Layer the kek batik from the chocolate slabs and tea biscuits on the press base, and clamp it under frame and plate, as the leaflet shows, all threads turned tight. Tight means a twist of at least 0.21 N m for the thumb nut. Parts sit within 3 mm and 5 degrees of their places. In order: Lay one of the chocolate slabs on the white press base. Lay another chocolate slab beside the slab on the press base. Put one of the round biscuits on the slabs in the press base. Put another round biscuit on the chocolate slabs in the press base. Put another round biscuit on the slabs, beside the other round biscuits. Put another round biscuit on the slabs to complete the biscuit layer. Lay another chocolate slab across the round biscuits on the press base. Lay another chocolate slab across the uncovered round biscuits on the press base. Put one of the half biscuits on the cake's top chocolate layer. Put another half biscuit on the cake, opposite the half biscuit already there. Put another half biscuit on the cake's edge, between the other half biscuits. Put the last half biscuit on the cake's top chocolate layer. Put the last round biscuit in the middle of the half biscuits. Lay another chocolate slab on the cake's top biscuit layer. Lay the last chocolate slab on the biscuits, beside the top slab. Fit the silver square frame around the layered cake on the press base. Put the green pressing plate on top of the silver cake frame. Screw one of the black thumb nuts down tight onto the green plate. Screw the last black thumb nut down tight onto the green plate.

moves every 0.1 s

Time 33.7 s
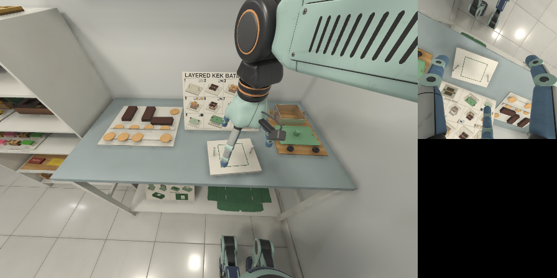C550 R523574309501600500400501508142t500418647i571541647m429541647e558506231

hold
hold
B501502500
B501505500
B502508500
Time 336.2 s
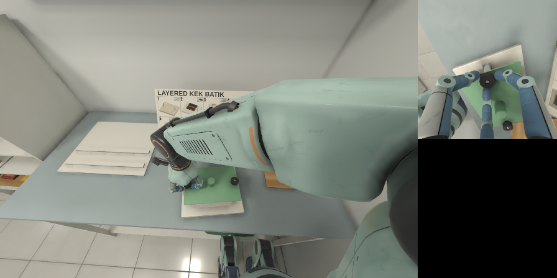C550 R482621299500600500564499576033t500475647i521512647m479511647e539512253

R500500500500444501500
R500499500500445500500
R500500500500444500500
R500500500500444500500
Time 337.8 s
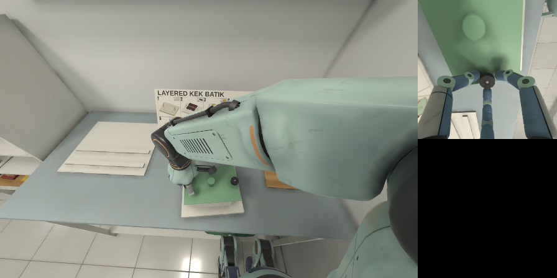C550 R482621299500600499451500413033t500475647i521513647m479512647e539512253

R500500500500445501500
R500500500501445500500
R500500500501444500500
R500500500500445500500
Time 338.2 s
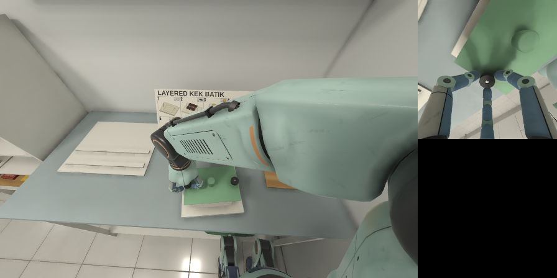C550 R482621299500600500521500402033t500475647i521513647m479512647e539512253

R500500500500448500500
R500500500500468501500
R500500500500488501500
R500500500500498500500
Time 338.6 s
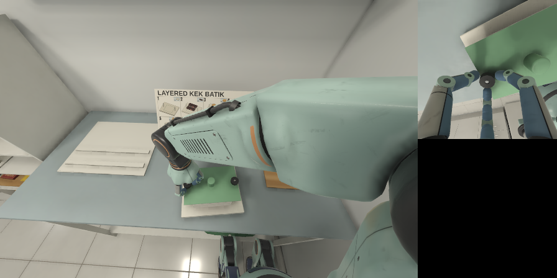C550 R482621299500600500565500424033t500475647i521513647m479512647e539512253

hold
Rt500506500i495497500m504498500
R500500500500502500500
R501500500500504500500t500506500i495497500m504498500
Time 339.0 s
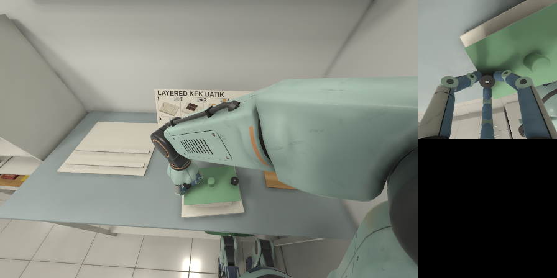C550 R482621299500600500564500423027t500479647i519511648m481511647e539512253

R500500500500509500500t500501499i499499499m505497500
R500500499500517500500t500505498i494496497m505497498
R500500500500533500500t500513494i484491491m514491492
R500500500500546500500t500517492i479489488m517489489
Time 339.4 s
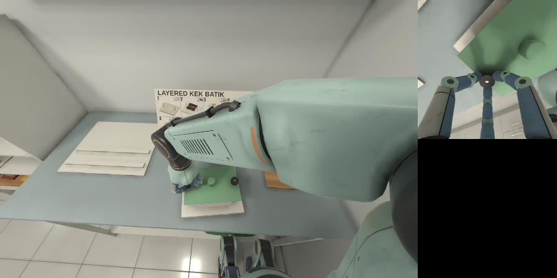C550 R482621299500600500531500405023t500480647i517510647m484510646e539512253

R500500500500552500500t500517492i479489489m518488489
R500499500500552499500t500519491i478488487m519487488
R500499500499553499500t500520490i476487485m521485486
R500499500500553500500t500521489i475486484m522485485
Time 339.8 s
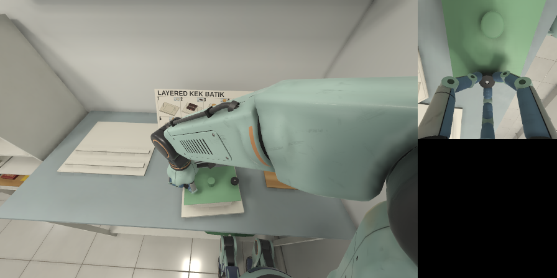C550 R482621299500600500455500411022t500481646i516510646m484510646e539512253

R501499500500554500500
R501499500500553500500m522484484
R500499500500553500500
R500499500500553500500
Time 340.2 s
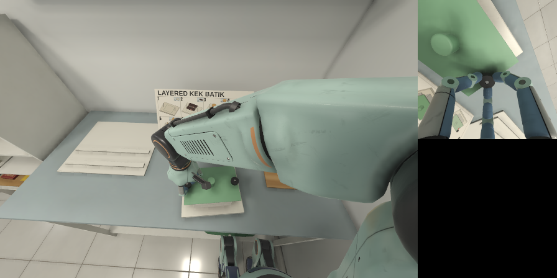C550 R482621299500600500408500460022t500481646i516510646m484510646e539512253

R501499500499553500500
R501499500499553500500
R501499500500553499500
R501499500500554499500
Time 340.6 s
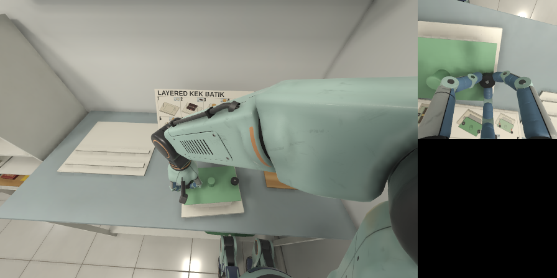C550 R482621299500600500407500537022t500481646i517510646m484511646e539512253

R501499499500554500500
R501499499500553500500m521483484
R501499499500553500500
R500499499500553500500
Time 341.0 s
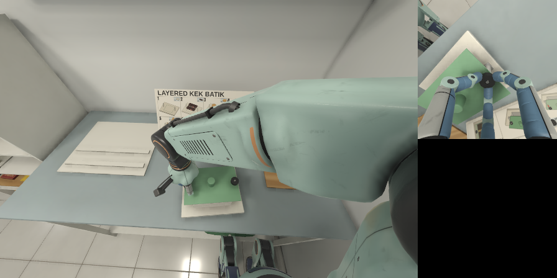C550 R482621299500600500471500596022t500481646i517509646m485511646e539512253

R500499499500553500500m520481485
R500499499500552500500
R500499499500543500500
R500499499500532500500i473489484m519480485
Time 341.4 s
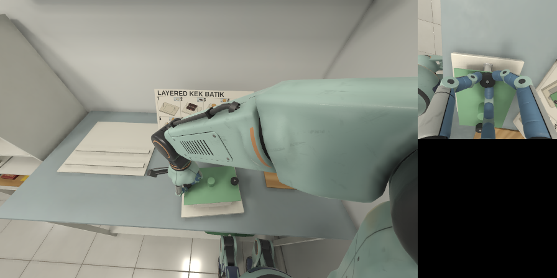C550 R482621299500600500538500593022t500481646i519507646m487512646e539512253

R500499500500527500500m518478485
R499499500500525500500
R499499500500519500500i471492484m516477485
R500500500500495500500
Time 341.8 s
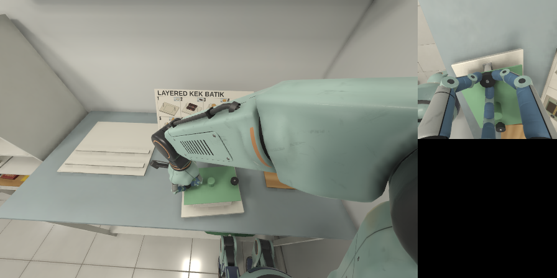C550 R483621299500600500562500579022t500481646i519507646m487513645e539512253

Ri470493484m515475485
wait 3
Rt501515493i480492490m512483490
Rt500504498i494498498m503495498
Rt500499500i501501500m499500500
Rt500497500i502502500m497501500
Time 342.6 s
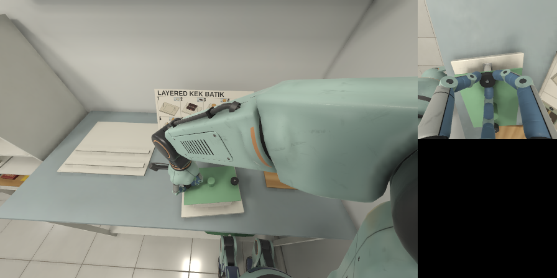C550 R483621299500600500554500584025t500479647i520508647m485512646e539512253

Rt500495500i504503500m495502500
R500500500t500482499i514511499m482507500
Rt500477499i519513499m477510500
Rt500483500i515510500m482508501
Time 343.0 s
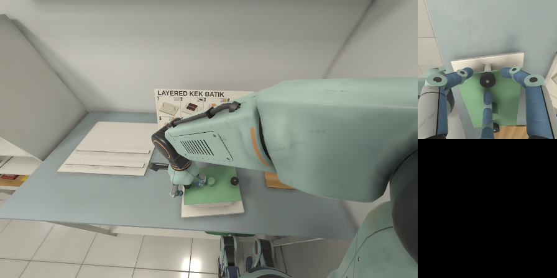C550 R483621299500600500554500584064t500459646i535519646m466520646e539512253

Ri508505500m491504500
hold
hold
R500499500
R500496500
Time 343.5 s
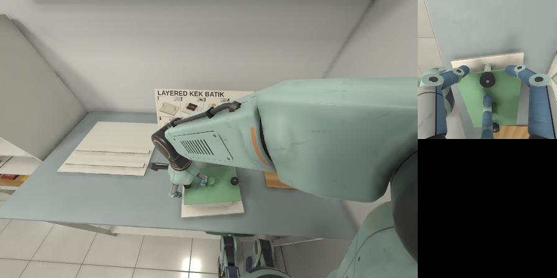C550 R483621299500600500554500584074t500455647i539522646m461522646e539512253

R500486500
R500476499
R502465497
R505460494
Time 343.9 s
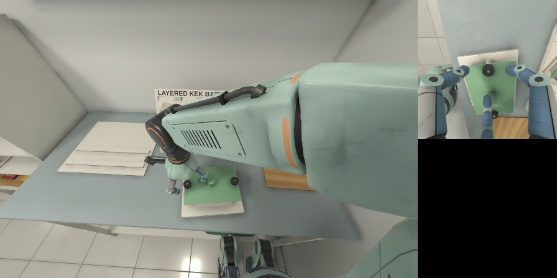C550 R483609298500600501554500584074t500455647i539522646m461522646e543510249

R511460487
R517466479
R522475473
R525483470
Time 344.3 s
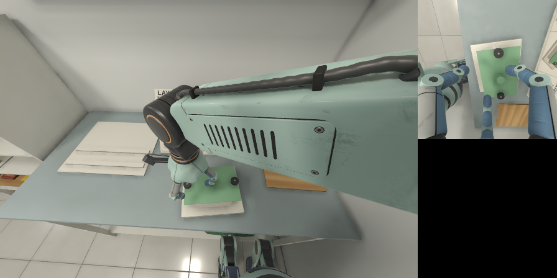C550 R491596288500600501554499584074t500455647i539522646m461522646e554507239

R522490474
R516494480
R508498490
hold
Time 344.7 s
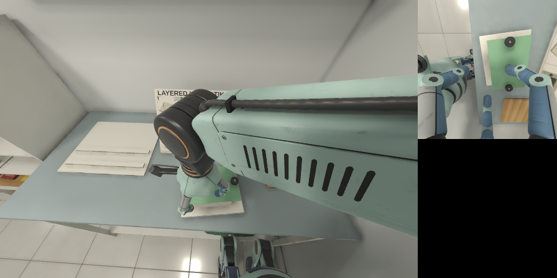C550 R497594282500600501554499584074t500455647i539522646m461522646e563506232

R500500500
R500500500
hold
hold
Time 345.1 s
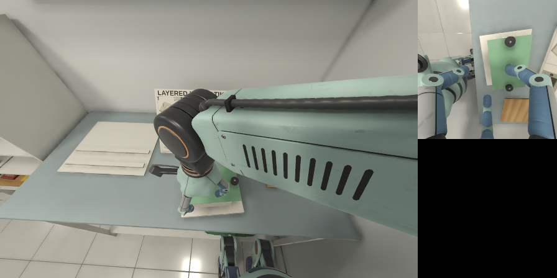C550 R497594281500600500554500584074t500455647i539522646m461522646e563506232

hold
hold
hold
hold
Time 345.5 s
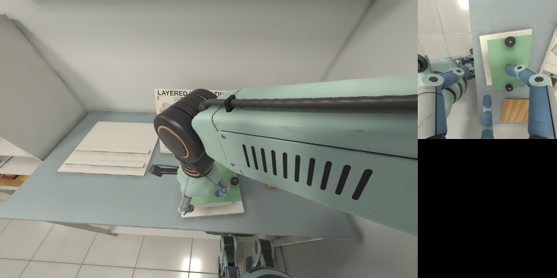C550 R497594281500600500554500584074t500455647i539522646m461522646e563506232

done
